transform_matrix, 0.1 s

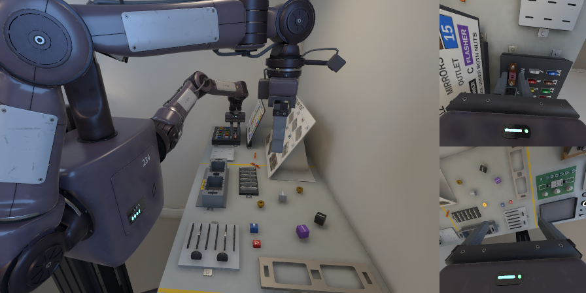R 437 80 355, 0 0 -100, 0 -100 0, 110. L 228 794 58, 0 0 -100, -99 -15 0, 24. Base. Camera 421 -371 536, -21 88 -43, 97 23 -2
right matrix: 1.000 0.000 -0.002 0.437 0.000 -1.000 -0.003 0.080 -0.002 0.003 -1.000 0.355; gripper: 0.110
left matrix: 0.146 -0.989 0.003 0.228 -0.989 -0.146 -0.001 0.794 0.001 -0.002 -1.000 0.058; gripper: 0.024
base: 0.000 0.000 0.000

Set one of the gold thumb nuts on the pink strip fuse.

right matrix: 1.000 0.000 -0.001 0.437 0.000 -1.000 -0.004 0.080 -0.001 0.004 -1.000 0.355
left matrix: 0.189 -0.982 0.001 0.232 -0.982 -0.189 -0.002 0.782 0.002 -0.001 -1.000 0.082; gripper: 0.027
